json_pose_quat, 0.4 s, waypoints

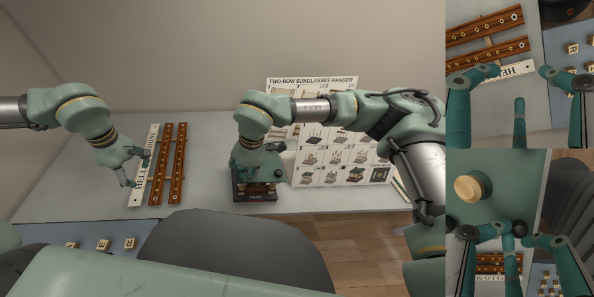R 380 -17 979, 0 0 -100, -96 29 0, 19, tips 0 -21 145, -5 14 137, -11 -13 137. L 319 322 999, 0 0 -100, -89 -45 0, 62, tips 0 39 147, 34 -19 147, -34 -19 146. Base. Head 8 50. Camera 102 14 1430, 63 9 -77, 14 -99 0
{"right": {"position": [0.380, -0.017, 0.979], "rotation": [0.001, 0.598, -0.802, 0.002], "gripper": 0.019, "thumb": [0.000, -0.021, 0.145], "index": [-0.005, 0.014, 0.137], "middle": [-0.011, -0.013, 0.137]}, "left": {"position": [0.319, 0.322, 0.999], "rotation": [0.001, -0.852, 0.524, 0.001], "gripper": 0.062, "thumb": [0.000, 0.039, 0.147], "index": [0.034, -0.019, 0.147], "middle": [-0.034, -0.019, 0.146]}, "base": [0.000, 0.000, 0.000], "head": [0.142, 0.880]}

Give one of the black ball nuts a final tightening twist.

{"right": {"position": [0.432, -0.011, 1.015], "rotation": [0.004, 0.545, -0.839, 0.001], "gripper": 0.035, "thumb": [0.000, -0.030, 0.146], "index": [0.018, 0.017, 0.145], "middle": [-0.024, 0.007, 0.145]}, "left": {"gripper": 0.061, "thumb": [0.000, 0.039, 0.146], "middle": [-0.033, -0.019, 0.147]}}
